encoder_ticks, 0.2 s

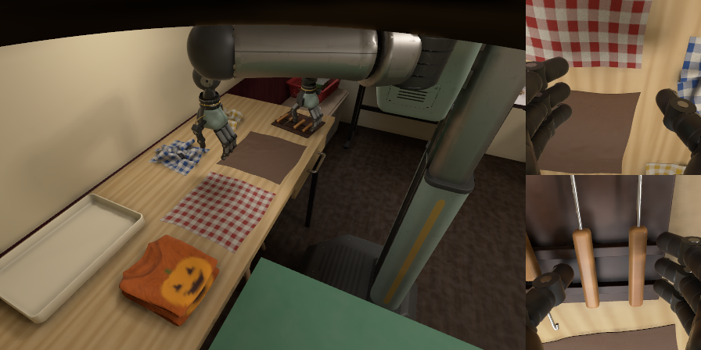R joints 81 51 -111 119 -68 -18 -15, 395 -245 813, 0 -1 -100, -98 19 0, 70, tips 0 -44 145, 23 44 147, 0 44 147, -23 44 147. L joints 94 36 -107 93 -75 2 -33, 555 205 916, 1 0 -100, 100 -1 1, 74, tips 0 47 145, 23 -45 147, 0 -45 147, -23 -45 147. Torso joints 767. Base. Camera 92 842 1446, 32 -70 -64, -91 -42 1
2970,2633,786,3397,1277,1841,1881,70,0,-44,145,23,44,147,0,44,147,-23,44,147,3122,2454,835,3110,1189,2072,1670,74,0,47,145,23,-45,147,0,-45,147,-23,-45,147,767,0,0,2048

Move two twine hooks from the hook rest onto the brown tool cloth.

2970,2634,786,3393,1277,1843,1876,62,0,-41,145,23,40,147,0,40,147,-23,40,147,3122,2454,835,3110,1189,2072,1670,75,0,47,145,23,-45,147,0,-45,147,-23,-45,147,767,0,0,2048
